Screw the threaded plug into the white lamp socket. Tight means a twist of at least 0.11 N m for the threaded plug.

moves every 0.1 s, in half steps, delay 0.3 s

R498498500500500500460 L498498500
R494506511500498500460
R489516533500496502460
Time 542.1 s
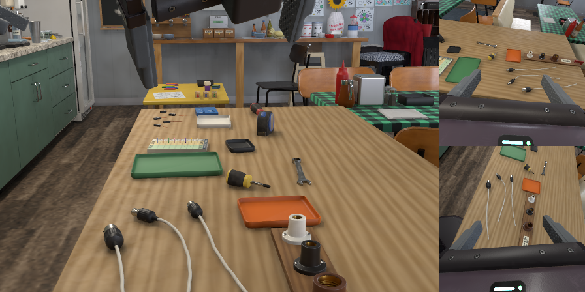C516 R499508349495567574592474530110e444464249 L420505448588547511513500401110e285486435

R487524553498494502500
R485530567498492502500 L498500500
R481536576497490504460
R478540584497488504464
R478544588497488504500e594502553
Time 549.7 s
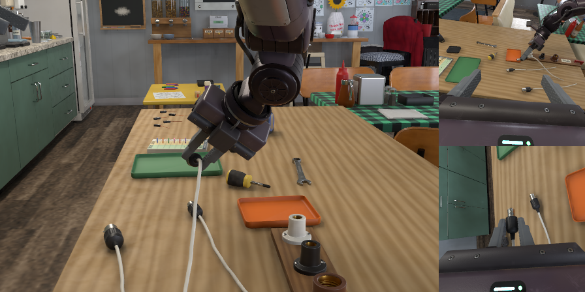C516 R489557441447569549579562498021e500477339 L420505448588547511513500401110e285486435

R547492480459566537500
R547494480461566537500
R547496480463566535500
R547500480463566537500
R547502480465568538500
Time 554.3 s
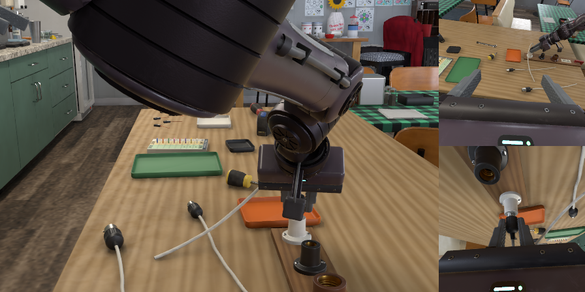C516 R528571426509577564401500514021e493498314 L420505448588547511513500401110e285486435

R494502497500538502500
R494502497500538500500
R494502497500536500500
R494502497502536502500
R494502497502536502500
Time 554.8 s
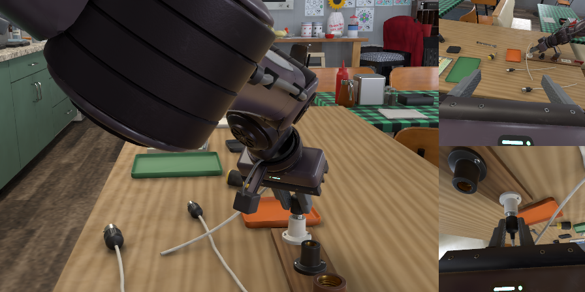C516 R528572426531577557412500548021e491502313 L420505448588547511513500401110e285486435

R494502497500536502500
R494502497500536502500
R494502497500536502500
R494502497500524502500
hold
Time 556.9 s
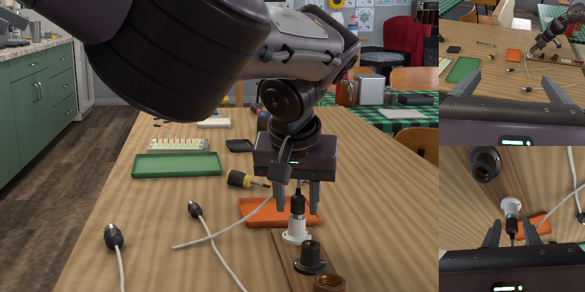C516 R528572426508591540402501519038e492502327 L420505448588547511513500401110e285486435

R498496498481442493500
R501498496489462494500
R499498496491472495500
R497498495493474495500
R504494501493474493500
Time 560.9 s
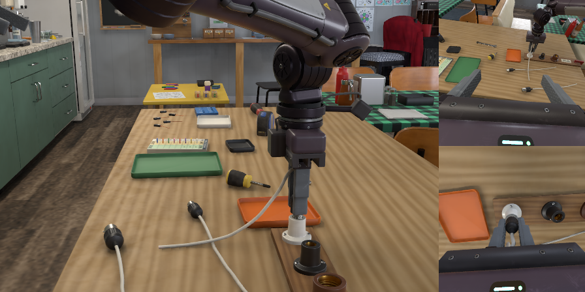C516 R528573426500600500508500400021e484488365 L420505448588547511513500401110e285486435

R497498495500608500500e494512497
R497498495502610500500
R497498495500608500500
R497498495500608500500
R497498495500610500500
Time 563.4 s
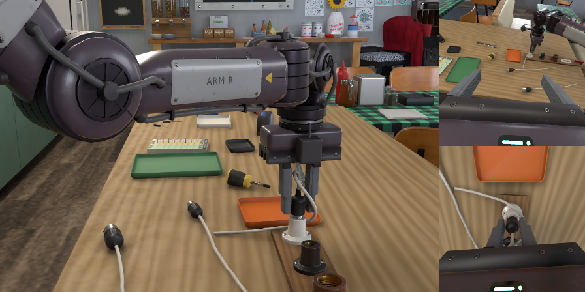C516 R527573426500600500598500520033e466515359 L420505448588547511513500401110e285486435

R500498498500478500500
R500498498500436500500e518486500
R499498496500404500500
R499498496502392500500
R500498498502390500500e532470504
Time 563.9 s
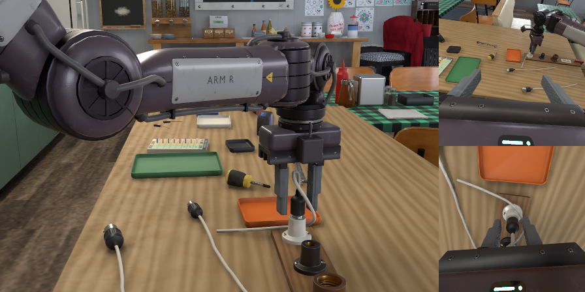C516 R527573426500600500596500527038e467514359 L420505448588547511513500401110e285486435

R500498498500392500500
R499496496500394500500
R496498497500392502500
R498498498500392502500
R499496496500392500500
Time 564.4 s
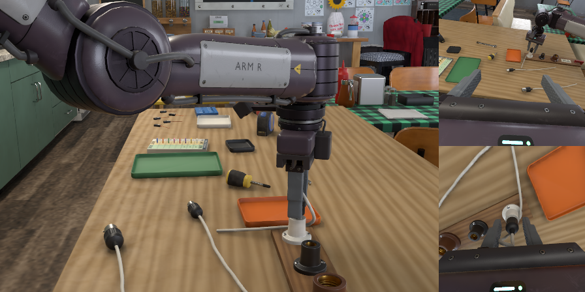C516 R528573426501600500520500598038e473509359 L420505448588547511513500401110e285486435

R499496496500392500500
R498498498500392500500
R498498498500392500500
R499496496500392500500
R499496496500392500500
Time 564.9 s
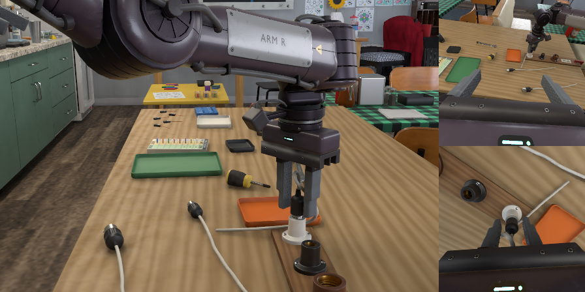C516 R527573426500600500433500574038e480501360 L420505448588547511513500401110e285486435

R498498498500392500500
R496498497500392500500
R496496497500392500500
R498496498500390500500
R499498496500390500500
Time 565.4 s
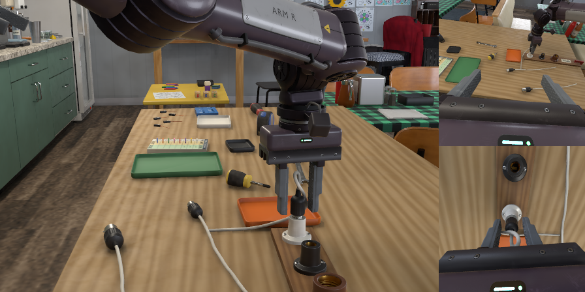C516 R528573426500600500405500469038e483494362 L420505448588547511513500401110e285486435

R497498495500392500500
R496496497500392500500
R496496497500412500500
R497498495500456500500
R497498495502488500500
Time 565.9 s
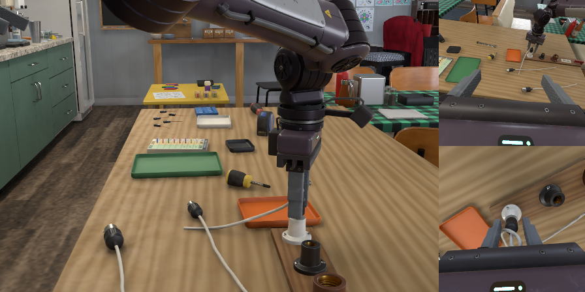C516 R528573426500600500478500402038e484489364 L420505448588547511513500401110e285486435

hold
hold
hold
R497498495500544500500
R497498495500586500500
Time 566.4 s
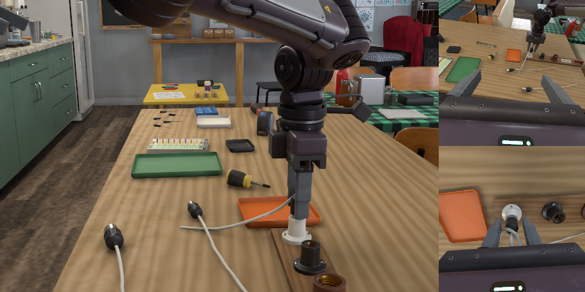C516 R528573426500600500509500400038e484488365 L420505448588547511513500401110e285486435

R497496495500598500500
R497498495500592500500
R497498495500558500500
R496498497500520500500
hold
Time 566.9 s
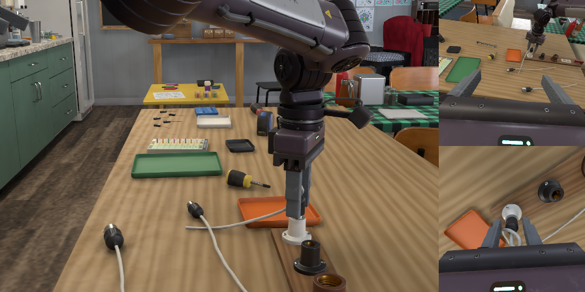C516 R528573426500600500459500409038e484490364 L420505448588547511513500401110e285486435

hold
R499496496500500500493
hold
hold
hold
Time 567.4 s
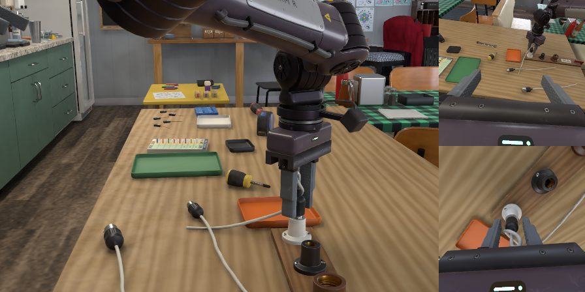C516 R528573426500600500437500422038e484490364 L420505448588547511513500401110e285486435

hold
R497498495500500500493
hold
R497498494500500500493
R497498494
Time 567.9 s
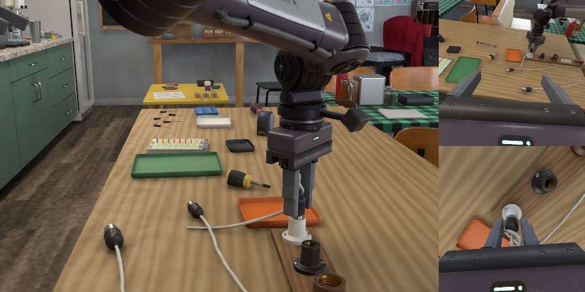C516 R528573426500600500437500423026e484490364 L420505448588547511513500401110e285486435

hold
R497498495500508500493
R497498495500546500500
R497498495500586500500
R497498495500606500500
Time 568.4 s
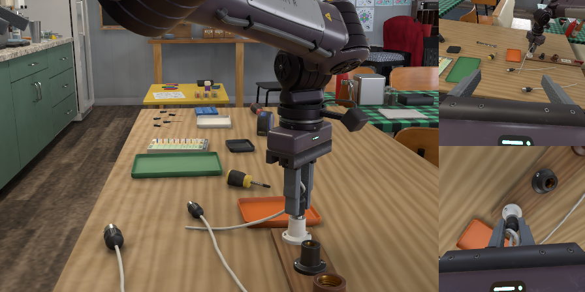C516 R528573426500600500436500423022e484490364 L420505448588547511513500401110e285486435

R497498495500610500500
R497500495500610500500
R496500497500608500500
R496500497500608500500
R496500497502608500500
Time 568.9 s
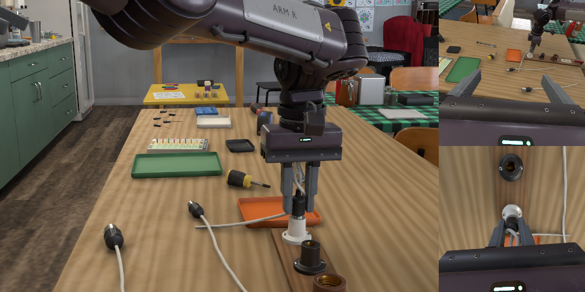C516 R528573426500600500400500498022e483493362 L420505448588547511513500401110e285486435

R496500497502608500500
R496500497500610500500
R496500497500610500500
R496500497500610500500
R498500498500608500500
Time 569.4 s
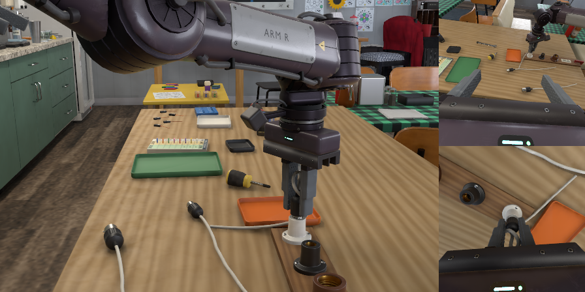C516 R528573426500600500439500579022e481499360 L420505448588547511513500401110e285486435

R498500498500608500500
R498500498500610498500
R498500498500610498500
R498500498500608500500
R498500498500608500500
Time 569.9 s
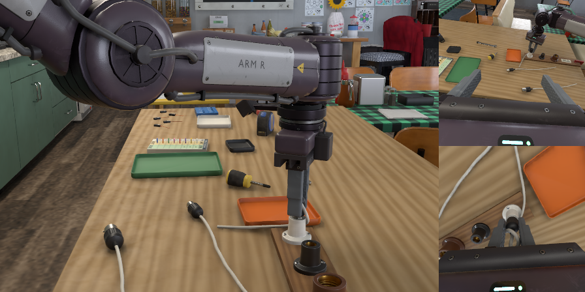C516 R528573426500600500538500593022e474508359 L420505448588547511513500401110e285486435

R499500496500608498500
R499500496500608498500
R498500498500608500500
R498500498500600500516e487494520
R497500495500562500500
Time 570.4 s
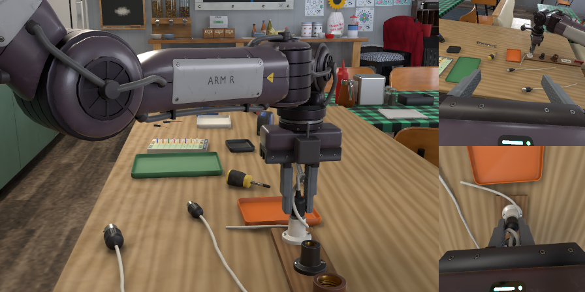C516 R528573426500600500599500513022e467514359 L420505448588547511513500401110e285486435

hold
R499500496498502500500
hold
hold
R500498500500490498500
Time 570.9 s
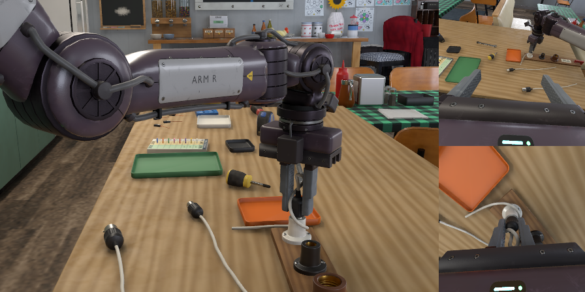C516 R527574426500600500584500446027e464515361 L420505448588547511513500401110e285486435

R500498500502452500500
R500498498500412500500
R501498496500394500500
R499500496500392500500
R499500496502392500500
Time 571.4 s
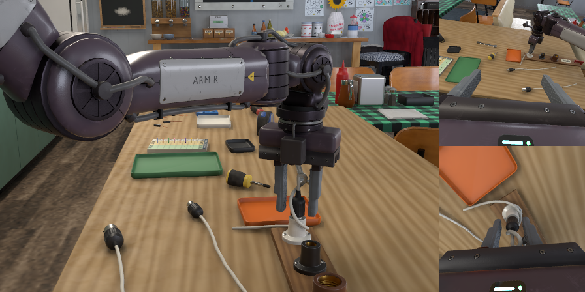C516 R527574426500600500592500460038e464515361 L420505448588547511513500401110e285486435

R498498498500392500500
R500498498500392500500
R500498498500392502500
R498498498500392502500
R498496498500392500500e530472504
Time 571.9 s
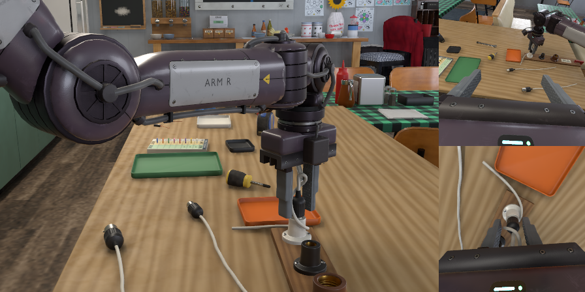C516 R527574426501600500575500566038e466515359 L420505448588547511513500401110e285486435

R498498498500392500500
R500498498500392502500
R498498498500392502500
R499496496500392500500
R497498495500392500500
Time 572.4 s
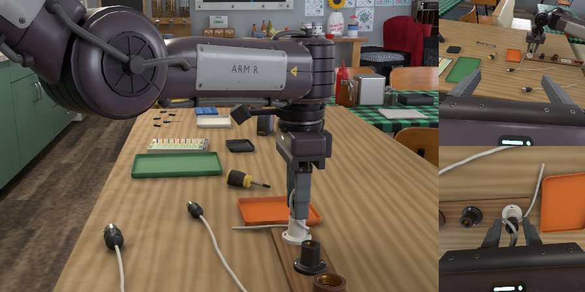C516 R528574426501600500480500598038e472510359 L420505448588547511513500401110e285486435

R499498496500392502500
R498498498500392502500
R498496498500392500500
R496496497500392500500
R499496496500392500500
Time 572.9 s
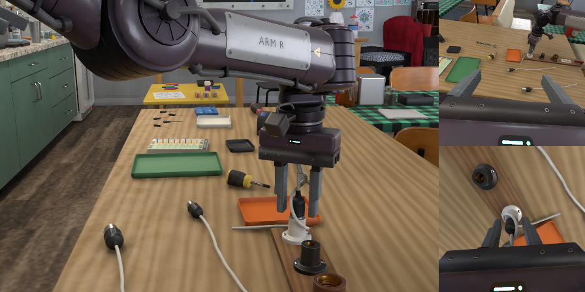C516 R528574426500600500405500532038e479501360 L420505448588547511513500401110e285486435

R499498496500392500500
R498498498500400500500
R496498497500438500500
hold
hold
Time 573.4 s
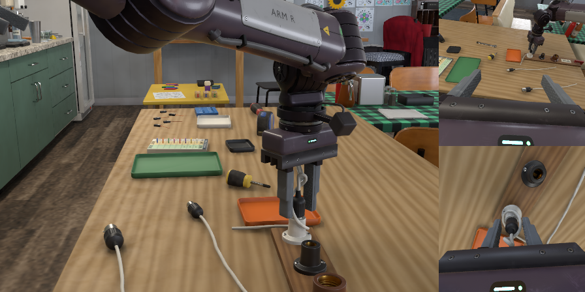C516 R528574426500600500424500435038e483494362 L420505448588547511513500401110e285486435

R499496496502500500500
hold
R497498495500500500500
R496498497500492500500
R496498497500454500500
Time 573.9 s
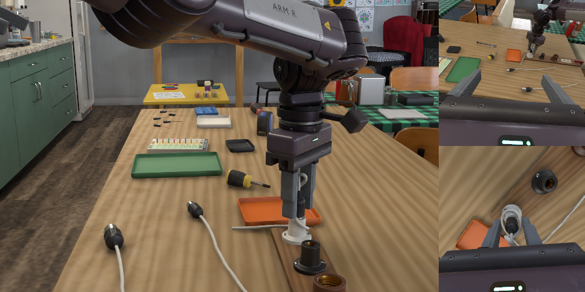C516 R528574426500600500437500422038e484493362 L420505448588547511513500401110e285486435

R498498498500414500500
R499498496500396500500
R497496495500392500500
R497496495500392500500
R498496498500400500500
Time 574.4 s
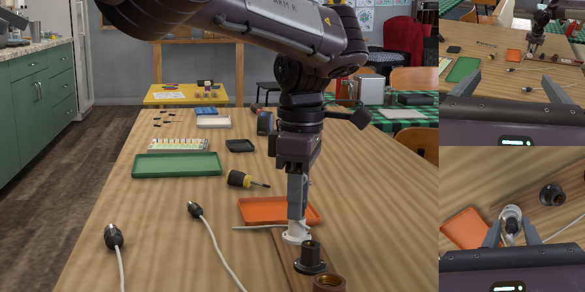C516 R528574426500600500477500403038e484491363 L420505448588547511513500401110e285486435

R499498496500438500500
hold
R497498495
hold
R495496495502500500493
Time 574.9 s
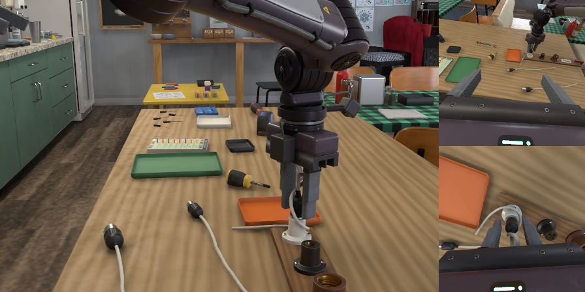C516 R528574426500600500553500415038e484487366 L420505448588547511513500401110e285486435

hold
R497498495
hold
hold
R497498495500500498493
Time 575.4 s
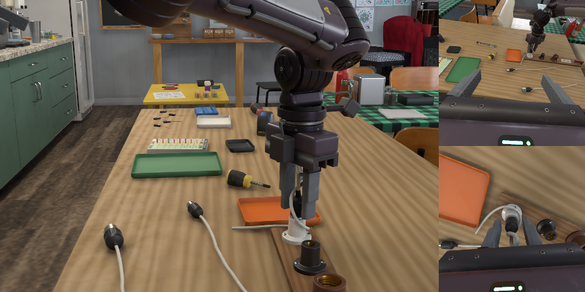C516 R528574426500600500553500415038e484488365 L420505448588547511513500401110e285486435

hold
R499498496500500500493
R499496496
hold
R499496496500508500493
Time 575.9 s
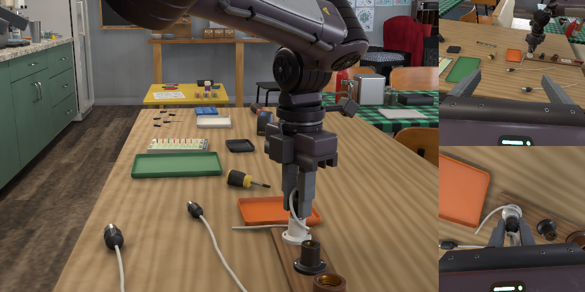C516 R528574426500600500553500415024e484489365 L420505448588547511513500401110e285486435

R499496496500544500500
R499496496500584500500
R499496496500602500500
R499496496500606500500
R499496496500606500500
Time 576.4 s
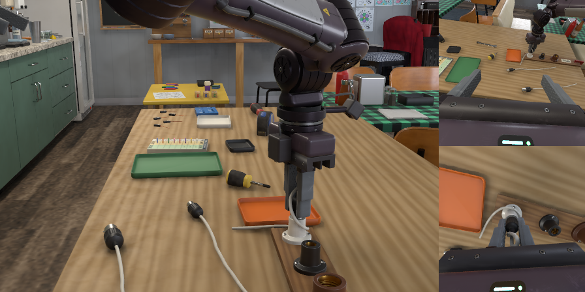C516 R528574426500600500532500405021e484488365 L420505448588547511513500401110e285486435

R499494496500606500500e497516494
R499494496500606500500
R497494495500606500500
R497494495500604500500
R497494495500604500500
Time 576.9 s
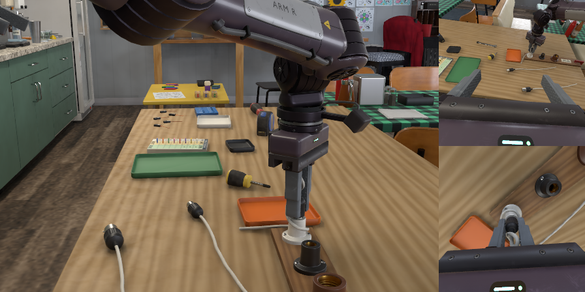C516 R528574426500600500446500416021e484492363 L420505448588547511513500401110e285486435

R497494495500606500500
R497494495500604500500
R497494495500604500500
R497494495500604500500
R497494495500604500500
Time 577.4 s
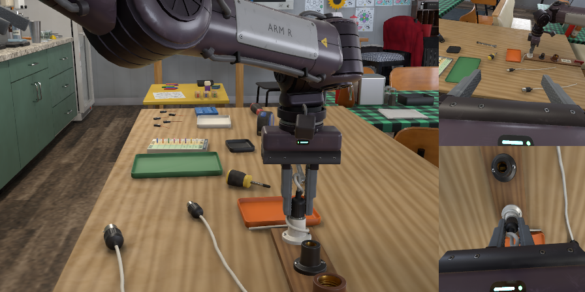C516 R528574426500600500400500501021e482498361 L420505448588547511513500401110e285486435

R497494495500604500500
R497492495500604500500
R497492495500604500500
R497492495500604500500
R497492495500604500500
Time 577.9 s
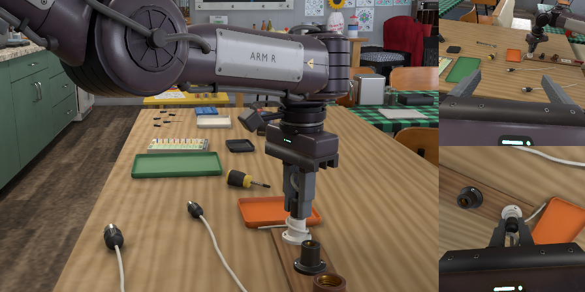C516 R528574426500600500455500589021e477505359 L420505448588547511513500401110e285486435

R497492495500604500500
R497492495500604500500
R497492495500606500500
R497492495500604500500
R497492495500604500500
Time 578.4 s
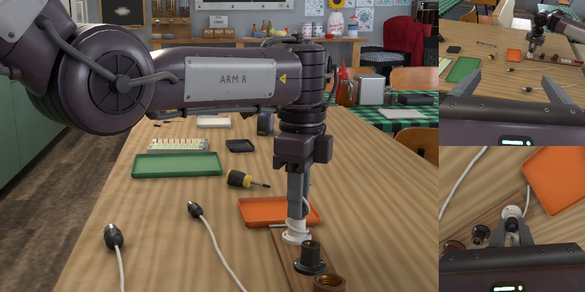C516 R528574426500600500551500586021e469513359 L420505448588547511513500401110e285486435

R497492495500604500500
R497492495500604500500
R496492497498606500500
R498492500498606500500
R498494500500598500500
